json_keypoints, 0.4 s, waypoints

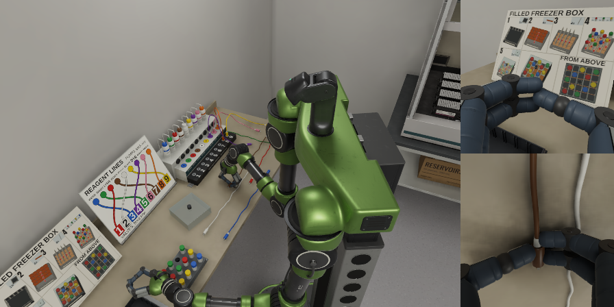R 318 -504 798, -3 16 -99, -86 49 11, 4, tips 0 -10 124, 12 10 129, -12 11 130. L 689 92 953, 100 -9 -2, -9 -99 -7, 0, tips 0 5 128, 12 -4 131, -12 -4 131. Base. Camera 233 731 2121, 4 -75 -67, -100 1 -7
{"right": {"points": [322.3, -522.8, 916.3, 328.6, -509.4, 796.6, 308.2, -497.8, 799.2], "thumb": [0.0, -10.3, 124.1], "index": [11.5, 9.5, 128.6], "middle": [-11.5, 11.3, 130.4]}, "left": {"points": [569.4, 103.2, 955.2, 688.0, 82.5, 952.3, 689.8, 102.4, 953.8], "thumb": [0.0, 4.7, 128.0], "index": [11.5, -3.5, 130.7], "middle": [-11.5, -3.5, 130.6]}, "base": [0.0, 0.0, 0.000]}

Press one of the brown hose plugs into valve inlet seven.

{"right": {"points": [321.9, -523.8, 935.7, 326.3, -508.7, 816.3, 309.1, -498.9, 818.6], "thumb": [0.0, 6.7, 112.2], "index": [11.5, -7.2, 119.4], "middle": [-11.5, -7.4, 119.0]}, "left": {"points": [569.8, 102.2, 954.9, 688.4, 81.6, 952.0, 690.2, 101.4, 953.5], "thumb": [0.0, 5.7, 127.8], "index": [11.5, -2.8, 130.3], "middle": [-11.5, -2.9, 130.3]}, "base": [0.1, -0.1, 0.000]}
